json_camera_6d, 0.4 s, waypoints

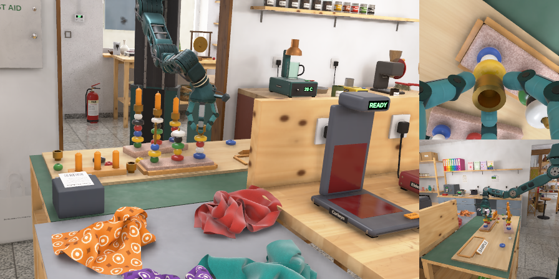R -30 -43 1603, -7 96 26, -87 7 -48, 35, tips 0 -26 153, 22 13 153, -23 13 153. Base. Camera 525, 6 -96 -26
{"arm": {"position": [-0.030, -0.043, 1.603], "rotation": [0.482, 0.255, -0.838, -0.873, 0.067, -0.482], "gripper": 0.035, "thumb": [0.000, -0.026, 0.153], "index": [0.022, 0.013, 0.153], "middle": [-0.023, 0.013, 0.153]}, "base": [0.000, 0.000, 0.000]}

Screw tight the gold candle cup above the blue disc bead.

{"arm": {"position": [-0.030, -0.044, 1.602], "rotation": [0.659, 0.235, -0.714, -0.749, 0.122, -0.651], "gripper": 0.015, "thumb": [0.000, -0.020, 0.151], "index": [0.015, 0.009, 0.151], "middle": [-0.015, 0.009, 0.151]}, "base": [0.000, 0.000, 0.001]}
